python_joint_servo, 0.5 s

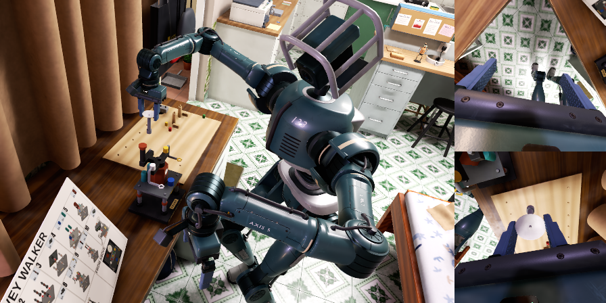R joints 115 56 -110 96 103 -90 -14, 476 -310 267, 0 0 -100, 78 -62 0, 45. L joints 106 53 -94 89 99 -98 36, 496 309 292, 0 0 -100, 0 -100 0, 110. Torso joints 375. Base. Camera 672 685 930, -37 -69 -62, -92 37 15
right.servo_j([1.999, 0.975, -1.916, 1.667, 1.805, -1.567, -0.250])
right.gripper.move(0.045)
left.servo_j([1.842, 0.933, -1.644, 1.550, 1.730, -1.719, 0.624])
left.gripper.move(0.110)
torso.move(0.375)
base.move(0.000, 0.000, 0.000)

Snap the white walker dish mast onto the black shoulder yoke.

right.servo_j([2.028, 0.678, -1.849, 1.556, 1.927, -1.594, -0.073])
right.gripper.move(0.035)
left.servo_j([1.844, 0.933, -1.644, 1.550, 1.731, -1.721, 0.624])
torso.move(0.374)
